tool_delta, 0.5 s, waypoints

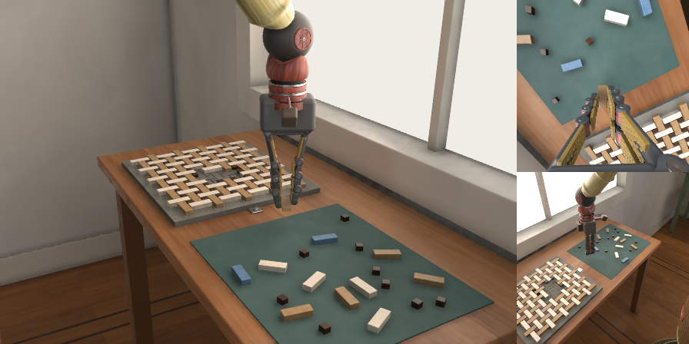R 48 401 888, 0 100 -1, -100 0 -3, 15. Camera 469, 0 38 93, 100 0 0

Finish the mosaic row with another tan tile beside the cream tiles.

R344614499500499470497
